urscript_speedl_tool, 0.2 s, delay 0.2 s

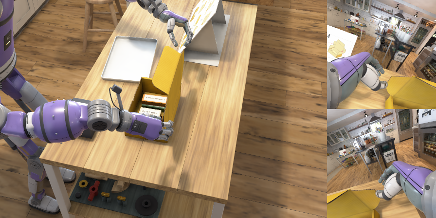R 8 888 791, 45 62 65, 82 0 -57, 23, tips 15 28 124, 21 66 125, 4 66 126, -12 67 122. L 76 886 1195, 14 61 -78, -99 1 -16, 24, tips 15 -27 125, 21 -66 125, 4 -66 126, -12 -67 121. Base. Camera 1088, 1 72 69, 100 -1 0

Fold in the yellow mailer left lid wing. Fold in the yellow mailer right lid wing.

speedl(in_tool([0.000, 0.000, 0.000, 0.00, 0.00, 0.00]), a=5) # right
rq_move(192) # right
set_thumb([0.000, 0.000, 0.000]) # right
set_index([0.000, 0.000, 0.000]) # right
set_middle([0.000, 0.000, 0.000]) # right
set_ring([0.000, 0.000, 0.000]) # right
speedl(in_tool([0.001, -0.005, 0.002, 0.00, 0.00, 0.00]), a=5) # left
rq_move(192) # left
set_thumb([0.000, 0.000, 0.000]) # left
set_index([0.000, 0.000, 0.000]) # left
set_middle([0.000, 0.000, 0.000]) # left
set_ring([0.000, 0.000, 0.000]) # left
set_base([0.000, 0.000, 0.00])
